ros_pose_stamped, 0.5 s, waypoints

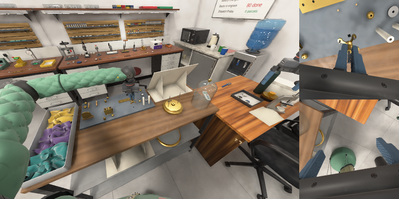R 618 -623 322, 1 0 -100, -40 -91 0, 110. L 706 174 113, 0 0 -100, -3 -100 0, 9. Base. Head 4 41. Camera 146 3 602, 75 5 -66, 7 -100 0
right_pose: {position: {x: 0.6180, y: -0.6234, z: 0.3220}, orientation: {x: -0.978, y: 0.206, z: -0.003, w: 0.000}}
right_gripper: {position: 0.1100}
left_pose: {position: {x: 0.7064, y: 0.1737, z: 0.1132}, orientation: {x: -1.000, y: 0.014, z: -0.002, w: 0.002}}
left_gripper: {position: 0.0091}
base: {forward: 0.0000, left: 0.0000, turn_left: 0.000}
head: {pan: 0.068, tilt: 0.715}

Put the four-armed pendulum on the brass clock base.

right_pose: {position: {x: 0.6181, y: -0.6244, z: 0.3214}, orientation: {x: -0.978, y: 0.206, z: -0.003, w: 0.001}}
left_pose: {position: {x: 0.7196, y: 0.0606, z: 0.1936}, orientation: {x: -1.000, y: 0.009, z: -0.002, w: -0.002}}
left_gripper: {position: 0.0000}
